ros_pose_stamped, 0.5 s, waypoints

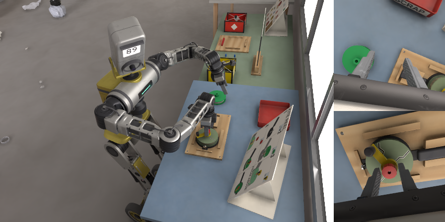R 384 88 82, 0 0 -100, -25 97 0, 37. L 381 353 162, 32 13 -94, 37 -93 -1, 60. Base. Camera 767 -802 1118, -42 61 -67, 87 48 -11
right_pose: {position: {x: 0.3839, y: 0.0878, z: 0.0821}, orientation: {x: -0.126, y: 0.992, z: -0.001, w: 0.000}}
right_gripper: {position: 0.0368}
left_pose: {position: {x: 0.3806, y: 0.3527, z: 0.1624}, orientation: {x: -0.968, y: -0.183, z: -0.170, w: 0.035}}
left_gripper: {position: 0.0600}
base: {forward: 0.0000, left: 0.0000, turn_left: 0.000}

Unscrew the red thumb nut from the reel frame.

right_pose: {position: {x: 0.3836, y: 0.0879, z: 0.0821}, orientation: {x: 0.440, y: 0.898, z: 0.000, w: 0.000}}
right_gripper: {position: 0.0000}
left_pose: {position: {x: 0.3805, y: 0.3529, z: 0.1627}, orientation: {x: -0.968, y: -0.182, z: -0.171, w: 0.035}}
